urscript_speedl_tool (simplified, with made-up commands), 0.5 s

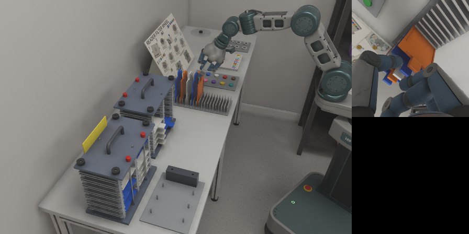R 131 769 1337, -41 90 14, -31 1 -95, 42, tips 0 -33 158, -12 0 136, 0 29 157, 23 0 98. Base. Camera 951, 0 62 79, 100 -1 0

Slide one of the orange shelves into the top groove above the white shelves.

speedl(in_tool([0.009, -0.004, 0.027, -0.01, -0.03, 0.03]), a=5)
rq_move(188)
set_thumb([0.000, 0.000, 0.000])
set_index([0.000, 0.000, 0.000])
set_middle([0.000, 0.000, 0.000])
set_ring([0.000, 0.000, 0.000])
set_base([0.000, 0.000, 0.000])
